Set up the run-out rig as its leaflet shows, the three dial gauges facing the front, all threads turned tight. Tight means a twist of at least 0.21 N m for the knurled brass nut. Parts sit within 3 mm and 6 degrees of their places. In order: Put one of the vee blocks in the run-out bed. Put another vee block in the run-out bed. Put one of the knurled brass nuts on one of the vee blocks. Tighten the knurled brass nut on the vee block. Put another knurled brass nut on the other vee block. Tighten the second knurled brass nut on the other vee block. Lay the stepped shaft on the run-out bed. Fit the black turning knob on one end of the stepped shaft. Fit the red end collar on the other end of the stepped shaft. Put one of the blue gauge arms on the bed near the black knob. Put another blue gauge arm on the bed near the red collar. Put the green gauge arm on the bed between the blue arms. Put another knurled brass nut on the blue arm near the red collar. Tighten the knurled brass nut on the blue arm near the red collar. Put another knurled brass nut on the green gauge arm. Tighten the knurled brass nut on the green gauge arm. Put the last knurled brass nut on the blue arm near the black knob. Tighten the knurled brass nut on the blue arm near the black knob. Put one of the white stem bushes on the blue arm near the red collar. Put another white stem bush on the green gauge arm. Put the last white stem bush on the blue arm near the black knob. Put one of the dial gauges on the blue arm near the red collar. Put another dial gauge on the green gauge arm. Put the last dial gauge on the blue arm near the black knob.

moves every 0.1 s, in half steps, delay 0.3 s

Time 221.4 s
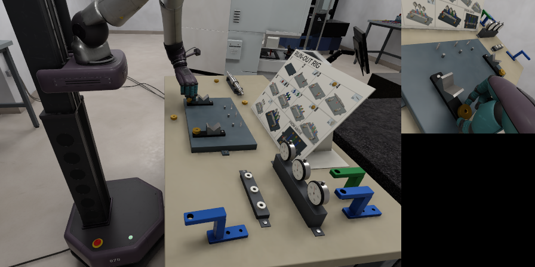C533 R492602475501600500554499416017t516524624i515567625m506545575r491541567l480539560e479488438

Rt488509500i510492500
Rt499511500i503490499
Rt509514499i494486496
Rt514516498i491483494
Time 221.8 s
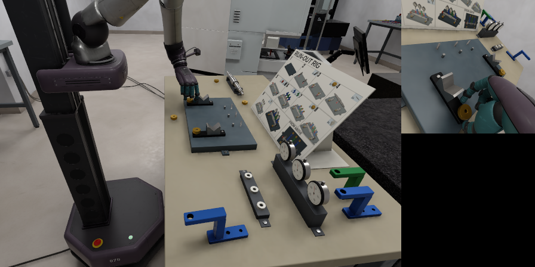C533 R492602475501600500554499416013t501527624i530563626m506545575r491541567l480539560e479488437

Rt515511499i492487495
Rt515510499
Rt515511498i492487495
Rt515513497i492487494
